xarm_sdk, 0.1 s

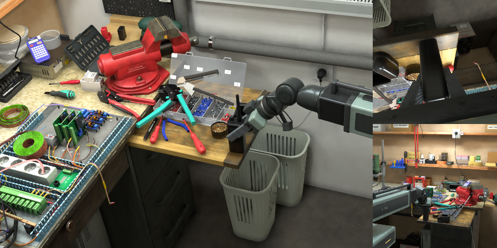R 134 749 72, -5 70 -71, -100 -7 0, 37. Camera -1149 160 1255, 67 40 -62, 41 -90 -12
arm.set_servo_cartesian([134.0, 749.1, 72.5, -179.9, 44.7, -85.7])
arm.set_gripper_position(287)

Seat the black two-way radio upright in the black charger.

arm.set_servo_cartesian([133.9, 749.6, 88.6, -180.1, 44.8, -85.8])
arm.set_gripper_position(0)
